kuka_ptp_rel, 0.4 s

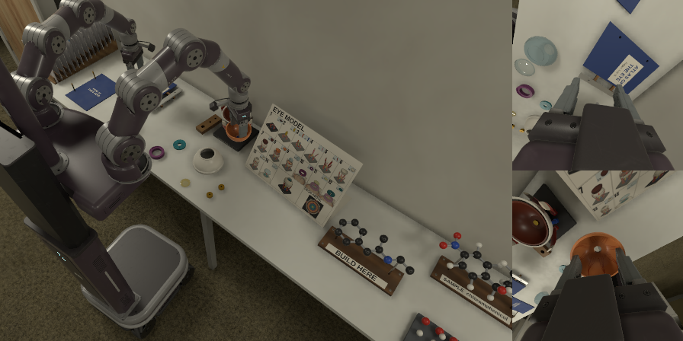R joints 16 34 22 89 0 35 15, 472 -306 241, 1 0 -100, -53 -85 0, 65. L joints 11 54 21 61 0 45 97, 554 287 180, -1 0 -100, 95 30 -1, 64. Torso joints 831. Base. Camera -341 -845 1275, 53 29 -80, 53 -85 4

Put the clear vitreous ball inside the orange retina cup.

R: PTP_REL {A1 0.16, A2 -0.30, A3 0.11, A4 0.33, A5 0.10, A6 -0.21, A7 -0.24}
R: GRIP(69.2)
L: PTP_REL {A1 -0.04, A2 -0.52, A3 0.26, A4 0.51, A5 -0.03, A6 -0.33, A7 0.06}
SET_base({forward 16.2, left 21.0, turn_left 7.72})
